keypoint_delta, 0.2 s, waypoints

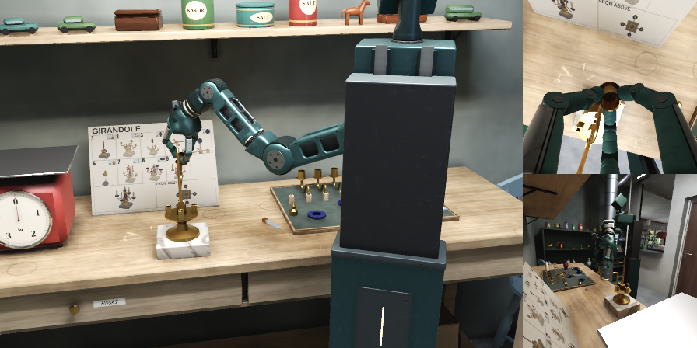R -243 520 1624, -17 94 28, 98 19 -5, 20, tips 0 -17 152, 16 9 151, -16 9 151. Base. Camera 761, 0 34 94, 100 1 0

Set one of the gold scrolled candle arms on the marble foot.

R501512500512503499483498501t500525485i472482480m528482479 B500500500
